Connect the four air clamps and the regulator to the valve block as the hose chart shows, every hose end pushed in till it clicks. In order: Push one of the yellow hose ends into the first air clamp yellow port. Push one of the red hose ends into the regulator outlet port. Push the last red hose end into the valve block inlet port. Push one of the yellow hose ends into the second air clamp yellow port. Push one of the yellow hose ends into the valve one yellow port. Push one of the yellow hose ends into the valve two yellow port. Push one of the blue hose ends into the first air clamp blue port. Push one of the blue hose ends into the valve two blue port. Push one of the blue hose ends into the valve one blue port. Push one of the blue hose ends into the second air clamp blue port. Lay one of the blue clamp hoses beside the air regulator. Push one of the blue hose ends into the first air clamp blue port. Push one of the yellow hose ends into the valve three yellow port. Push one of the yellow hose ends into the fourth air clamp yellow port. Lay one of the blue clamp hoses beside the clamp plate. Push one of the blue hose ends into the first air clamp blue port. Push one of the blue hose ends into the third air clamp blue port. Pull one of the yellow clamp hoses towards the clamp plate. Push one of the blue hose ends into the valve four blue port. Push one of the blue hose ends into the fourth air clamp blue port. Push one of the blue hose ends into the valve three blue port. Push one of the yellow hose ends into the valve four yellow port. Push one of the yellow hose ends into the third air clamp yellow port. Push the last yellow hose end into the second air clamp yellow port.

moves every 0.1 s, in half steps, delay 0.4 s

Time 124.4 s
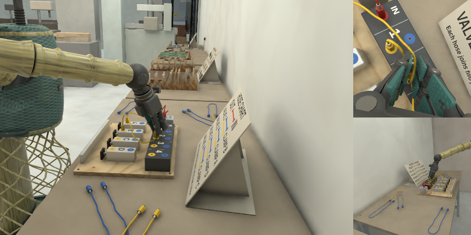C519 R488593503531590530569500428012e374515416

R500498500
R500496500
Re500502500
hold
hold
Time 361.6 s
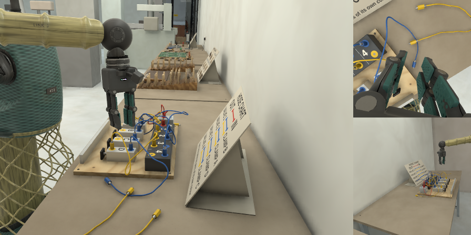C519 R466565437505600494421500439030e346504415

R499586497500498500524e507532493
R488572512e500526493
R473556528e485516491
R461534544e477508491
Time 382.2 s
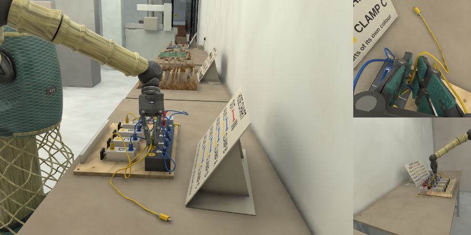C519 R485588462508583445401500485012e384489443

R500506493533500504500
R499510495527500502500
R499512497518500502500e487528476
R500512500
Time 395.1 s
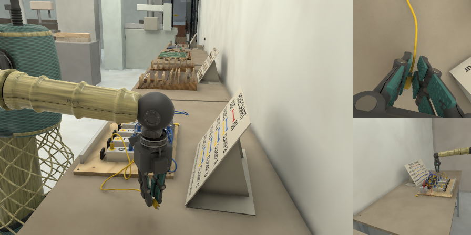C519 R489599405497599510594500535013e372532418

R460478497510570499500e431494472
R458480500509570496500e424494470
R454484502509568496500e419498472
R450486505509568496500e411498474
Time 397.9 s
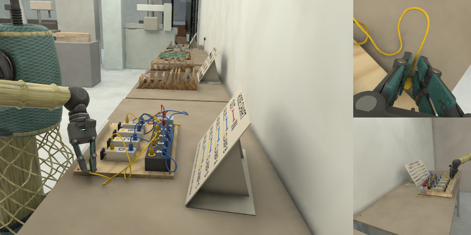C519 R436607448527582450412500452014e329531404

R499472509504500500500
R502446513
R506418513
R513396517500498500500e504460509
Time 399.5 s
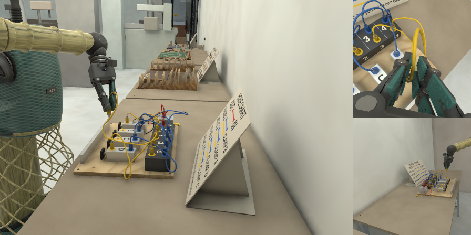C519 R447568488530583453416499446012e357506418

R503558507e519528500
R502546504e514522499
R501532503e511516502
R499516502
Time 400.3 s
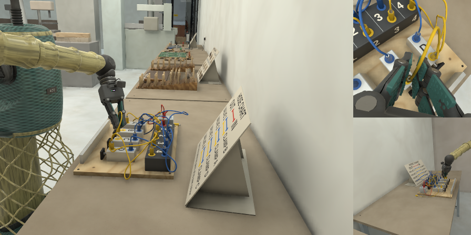C519 R451589498531583454417500444012e374513424

R497514505
R497516505
R498516503502500501500
R499514502
R500514500
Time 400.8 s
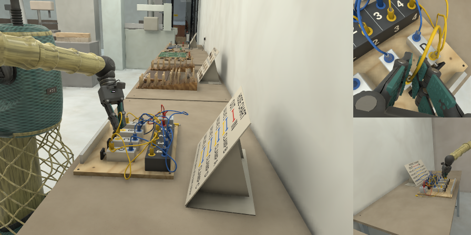C519 R451590498531583454417500444012e374513424

R502516501502500501500
R503520499505500503500e500518496
R503524499507500504500e498522492
R502526501e502518497
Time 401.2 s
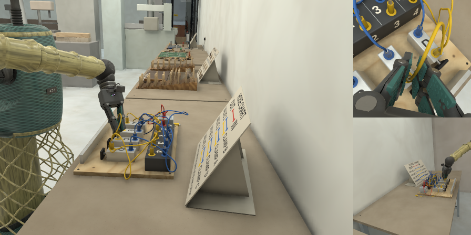C519 R450593499531583454417500444012e375514424

R500522504495500497500e513510506
R498514508487500490500
R500508507493500496500
R502502504503500502500
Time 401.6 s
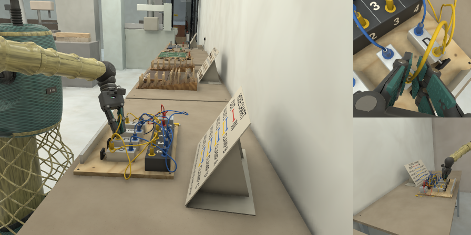C519 R450596498529585456417500445012e375517423

R502498501508500502500
R501494503
R501494503503500499500
hold
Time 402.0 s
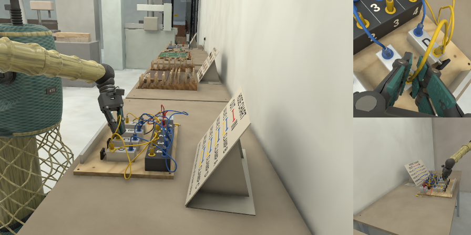C519 R450596499532581451417499445012e377516425

hold
R501494503500500500513
hold
hold
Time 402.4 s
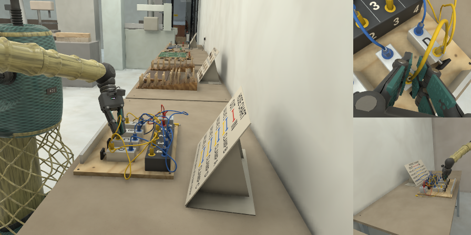C519 R450596499531583453417500445012e376516424

hold
R494496506501500498505
R486490515
R474480531500500500500e507490507
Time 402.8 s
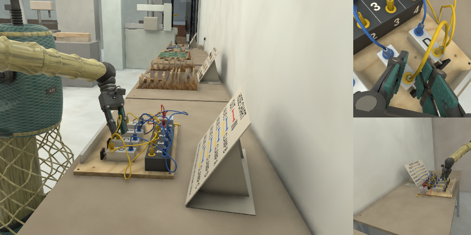C519 R450595499531583453417500445025e376515425

R458470549e516482517
R452458562501494503500e516472519
R457444570502480504500
R479438565506462506500
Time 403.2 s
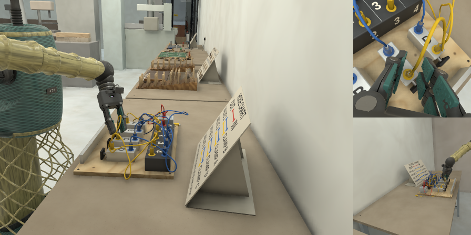C519 R448594501531583454417500445030e376515425

R509436550510444511500e466480486
R529438537511434513500e458496477
R538440533509430515500e464502475
R544446539508428514500e479506485
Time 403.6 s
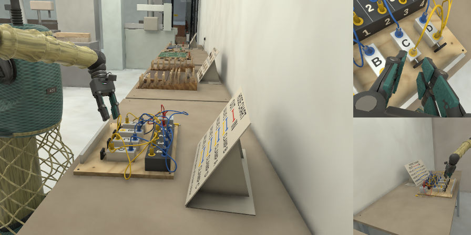C519 R439584515535584458423500436030e379509429

R546454544506428513500e496510495
R548462544503428514500e511512502
R551470547502428513500e528514512
R552478553501428510500e540516520
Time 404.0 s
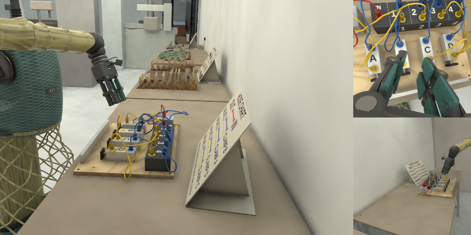C519 R445570523540590483462499408030e372506425

R553486556499428509500e550522526
R554490557498428508500e559522534
R553494558496428507500e567524541
R555498559496428507500e570524547
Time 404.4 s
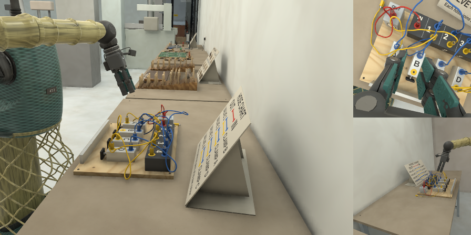C519 R455563533534594504514500401030e374508426

R554500561497428505500e571526553
R552502560495430504500e573524561
R549500558493430503500e569520563
R549502558492428502500e568518570
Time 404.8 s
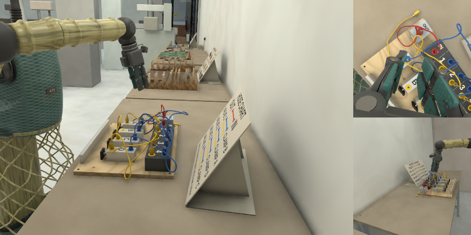C519 R468561547520596518568500427030e391513436

R549500558493428500500e566516576
R549502558493430500500e562516578
R549502554492430498500e559510583
R548502553492428498500e554508584
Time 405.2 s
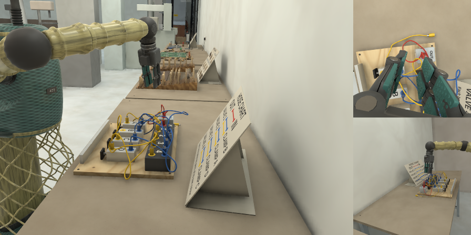C519 R478561558507597521594501465030e403517447

R548500553492428498500e548506586
R549502551493430496500e544504585
R550502549493430493500e539506582
R546508547494428491500e535506580
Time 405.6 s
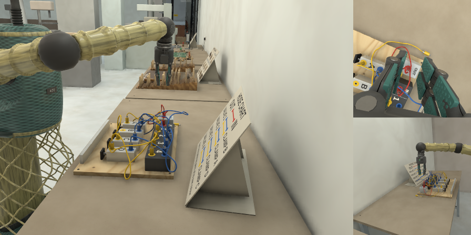C519 R489561570496599517598501518030e416520464

R546518544495428492500e528506573
R541540537495434492500e523520559
R534566525497442493500e520538540
R522586514499452495500e513544517
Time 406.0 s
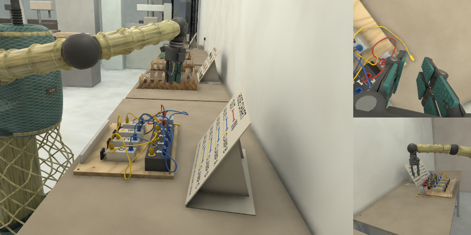C519 R499562581492599508575500566030e426522483

R511592505499462497500e510548506
R506592501499470497500e507552500
R505592503501472498500e505552499
R497584493501476498524e499544486
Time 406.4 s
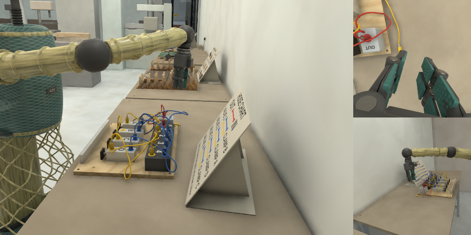C519 R507573588493600502537500593030e432527496

R482570480501480498500e494532468
R466548463500488500500e486526449
R455526451500496500500e478514433
R457514455e478508437
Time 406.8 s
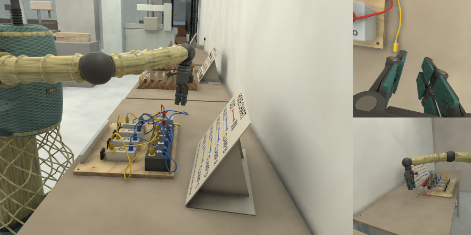C519 R509593589493600501514500599030e434537497

R468506469500500500500e484502457
R482502484e492500479
hold
hold
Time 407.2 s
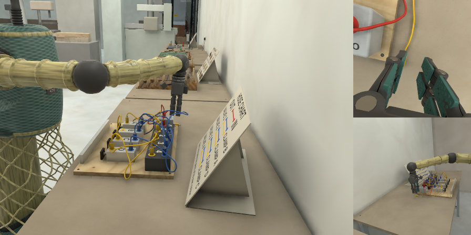C519 R500602579494600500507500600042e430543484

R501500498
hold
hold
R497510501500498500476
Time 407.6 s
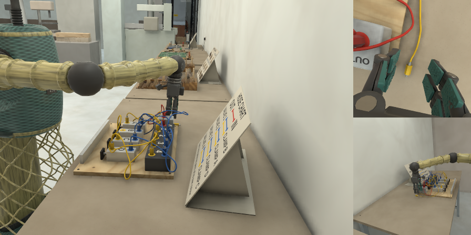C519 R498603577494600500507500600054e429543481

R497524501500494500500
R497536501500494500500
R498540499500494500500e499526497
R498536499
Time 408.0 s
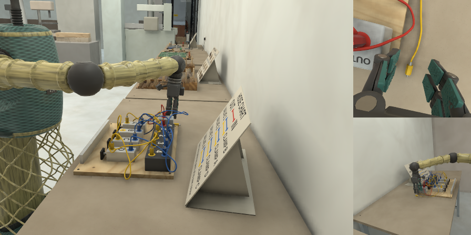C519 R498603577494600500507500600054e429544481

R498526499500498500500
R499516502
R499512502
hold
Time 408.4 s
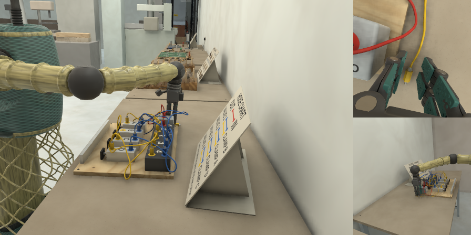C519 R498611577494600500502500600030e429547481

hold
R500500500500500500477
hold
hold
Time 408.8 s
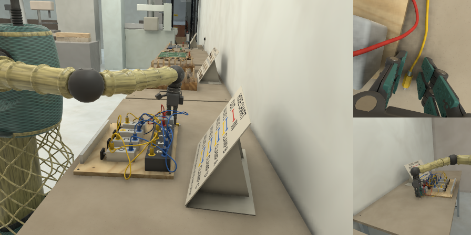C519 R497614577494600500502500600030e429549481

hold
hold
hold
hold
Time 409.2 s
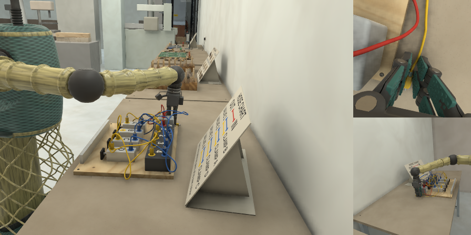C519 R498614577494600500502500600013e429549481

hold
R498500499
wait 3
R500488500
R499472502499506502500e503492502
R495456511501524510500
R493448524503544518500
R492448528505556522500
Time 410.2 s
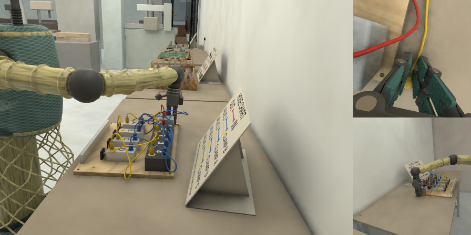C519 R497614577494600500502500600013e429549481

R492452525507558523500e506502509
R490460517511560523500
R491470506514560523500e495522478
R492476498517560522500e485524460
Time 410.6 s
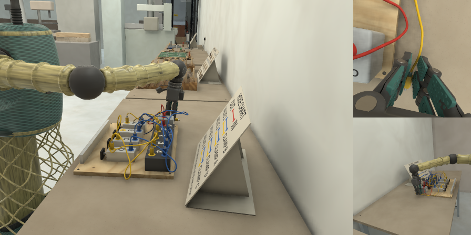C519 R496606579487599503519500598013e430546483

R492486490521560520500e477534446
R492492483524560519500e467536431
R492494474524558515500e457540420
R497502463522546511500
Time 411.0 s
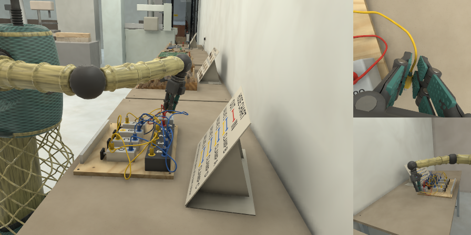C519 R495597583475595519560500580013e429547482

R505500454515532507500
R508500456508518502500
R510490464
R511482471500500500500
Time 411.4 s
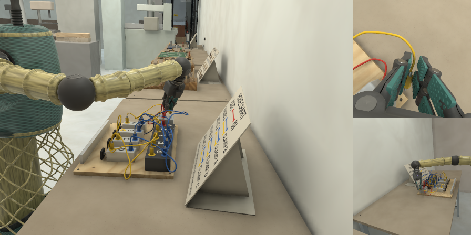C519 R493595580477587544589500546013e423555468

R512480470
R508484472e495492492
R504486482
R501480491
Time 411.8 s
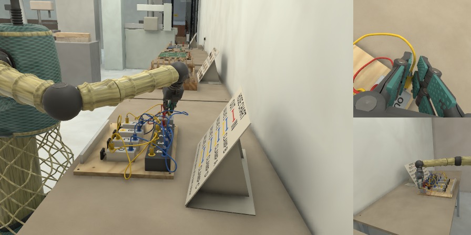C519 R494594572482582554595500532013e417557459

R499464495496502500500
R486438492496512500500e491464480
R473414491497524501500
R458402481500534500500
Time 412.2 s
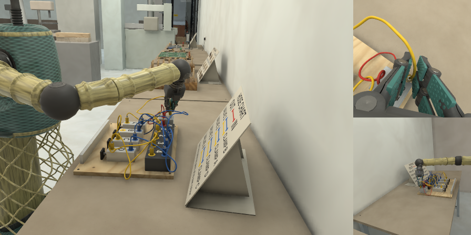C519 R496591567482582554595500532012e416556457

R444408468500542500500e437444426
R429432447500548500500e418458412
R421458430502550501500e397470400
R415476420502550501500e386474400
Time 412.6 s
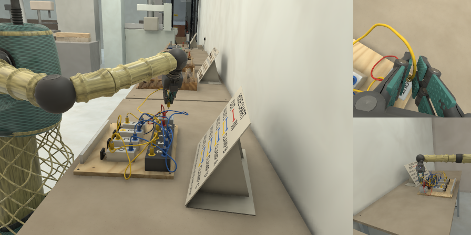C519 R493578565487583554597500523012e413548453

R415488417502548501500e380476408
R415494417500548500500e379480419
R419498418499548502500e380482429
R432518428499542502500e393494441
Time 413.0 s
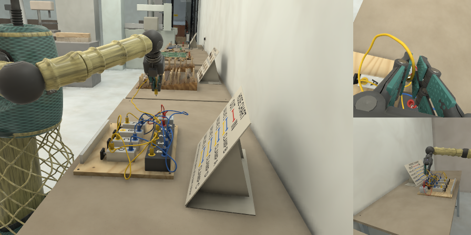C519 R479563555507583555599500488012e396538435

R448540443499536502500e414506457
R468558464499528502500e444516473
R483562478499518502500e467522482
R491564488499512502500e483526490
